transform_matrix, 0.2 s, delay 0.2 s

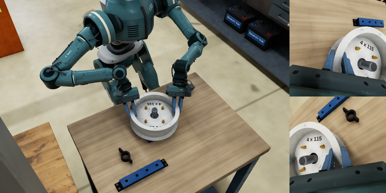R 417 -316 119, 54 -13 -83, -51 -84 -20, 19. L 531 -141 114, 36 -43 -83, -50 -84 22, 19. Base. Camera 1049 -805 1137, -50 44 -75, 66 75 0
right matrix: 0.673 -0.510 0.536 0.417 -0.533 -0.837 -0.128 -0.316 0.513 -0.200 -0.835 0.119; gripper: 0.019
left matrix: 0.787 -0.503 0.358 0.531 -0.337 -0.836 -0.433 -0.141 0.517 0.220 -0.827 0.114; gripper: 0.019
base: 0.000 0.000 0.000

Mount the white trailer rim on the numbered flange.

right matrix: 0.666 -0.525 0.531 0.417 -0.545 -0.828 -0.135 -0.318 0.510 -0.199 -0.837 0.113; gripper: 0.042
left matrix: 0.779 -0.520 0.350 0.529 -0.357 -0.827 -0.433 -0.140 0.515 0.213 -0.830 0.107; gripper: 0.042
